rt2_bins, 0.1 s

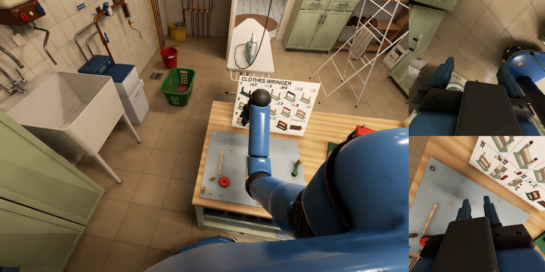R 564 -434 993, 32 -14 -94, 16 -97 20, 30. L 320 665 846, 0 0 -100, 0 -100 0, 94. Base. Head -20 52. Camera 97 -34 1624, 57 -21 -79, -35 -94 -1

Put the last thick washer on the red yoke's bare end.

0 128 128 128 128 128 128 174 128 128 128 128 128 128 0 128 128 128 128 128
